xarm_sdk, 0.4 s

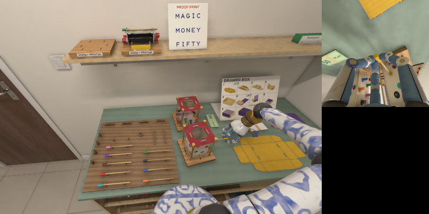R 481 -244 882, 7 37 -93, -60 76 25, 5, tips 0 -8 145, 17 9 146, -5 2 145. Base. Head -2 43. Camera 23 148 1563, 73 -2 -68, -3 -100 0
arm.set_servo_cartesian([480.5, -244.0, 881.5, 164.7, 15.8, -145.8])
arm.set_gripper_position(32)
arm.move_thumb(0.0, -8.4, 145.4)
arm.move_index(16.5, 8.9, 145.8)
arm.move_middle(-4.7, 1.5, 145.2)
base.move(0.0, 0.0, 0.0)
head.move(-1.6, 43.2)

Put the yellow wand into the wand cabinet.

arm.set_servo_cartesian([479.9, -235.1, 882.1, 164.6, 15.8, -145.8])
arm.set_gripper_position(0)
arm.move_thumb(0.0, 2.3, 139.7)
arm.move_index(0.8, 1.0, 137.9)
arm.move_middle(10.0, -5.4, 135.5)
base.move(0.0, 0.1, 0.0)
head.move(-1.7, 43.1)
